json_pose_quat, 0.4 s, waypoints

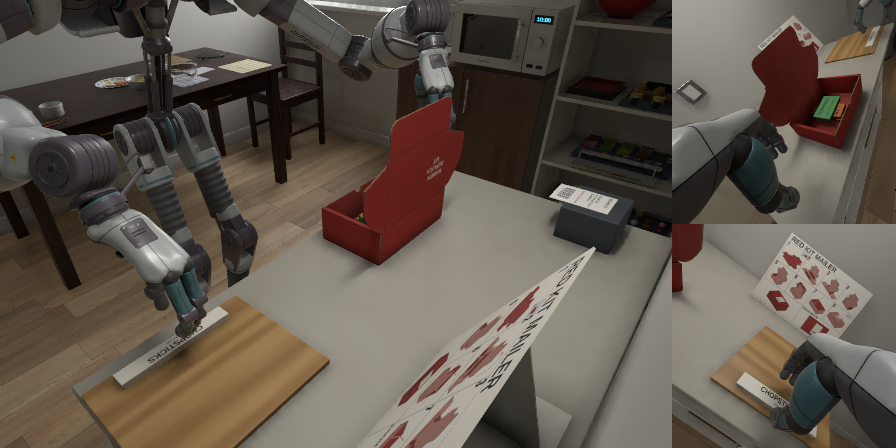R 707 -447 76, -1 0 -100, 100 9 -1, 50, tips 21 23 153, 29 93 154, 6 93 155. L 697 272 158, 0 1 -100, -82 57 1, 61, tips 21 -18 153, 30 -99 154, 6 -99 154. Base. Camera 1247 -659 565, -57 61 -54, 74 67 -2
{"right": {"position": [0.707, -0.447, 0.076], "rotation": [0.003, -0.676, -0.737, 0.001], "gripper": 0.050, "thumb": [0.021, 0.023, 0.153], "index": [0.029, 0.093, 0.154], "middle": [0.006, 0.093, 0.155]}, "left": {"position": [0.697, 0.272, 0.158], "rotation": [0.002, -0.464, 0.886, 0.004], "gripper": 0.061, "thumb": [0.021, -0.018, 0.153], "index": [0.030, -0.099, 0.154], "middle": [0.006, -0.099, 0.154]}, "base": [0.000, 0.000, 0.000]}

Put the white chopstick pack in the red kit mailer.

{"right": {"position": [0.711, -0.463, 0.049], "rotation": [0.003, -0.704, -0.710, 0.001], "gripper": 0.049, "thumb": [0.021, 0.022, 0.153]}, "left": {"position": [0.698, 0.272, 0.156], "rotation": [0.001, -0.464, 0.886, 0.005]}}
